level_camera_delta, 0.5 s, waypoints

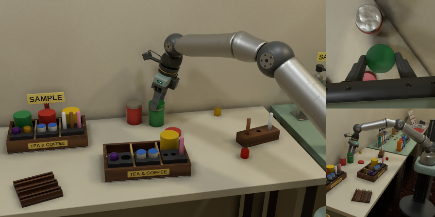R -8 667 1419, -26 96 10, 36 0 93, 56. Camera 1573, 1 44 90, 100 -2 0

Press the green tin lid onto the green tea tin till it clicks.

R500521500500500500490
